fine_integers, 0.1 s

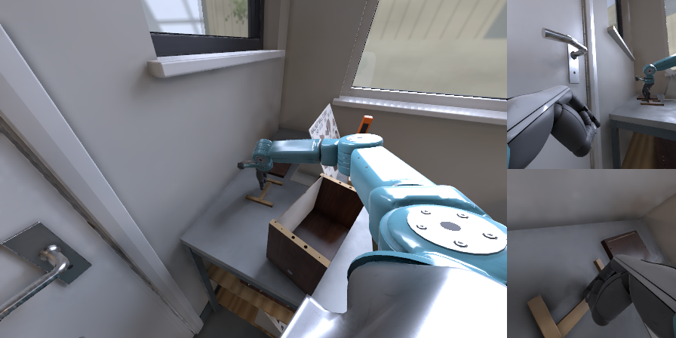R 529 -478 794, -21 14 -97, 62 -75 -25, 0, tips 21 44 80, 17 46 124, 6 44 74. L 393 105 847, 14 -81 -57, -83 22 -51, 0, tips 21 -44 80, 18 -47 124, 6 -44 74. Base. Head -44 37. Camera 158 -61 1309, 58 -56 -59, -70 -72 0
52919,-47834,79357,-27472,-9987,2253,0,2105,4383,8032,1741,4650,12409,636,4390,7394,39311,10483,84653,12869,-21767,12272,0,2076,-4399,8023,1769,-4743,12445,626,-4363,7438,0,0,0,-7732,6372

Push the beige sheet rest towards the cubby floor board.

49679,-49115,79370,-27432,-9962,2286,0,2060,4390,7988,1683,4795,12490,638,4390,7383,39314,10482,84649,12874,-21768,12270,0,2072,-4410,8026,1682,-4822,12504,623,-4377,7436,-5,0,3,-7705,6383
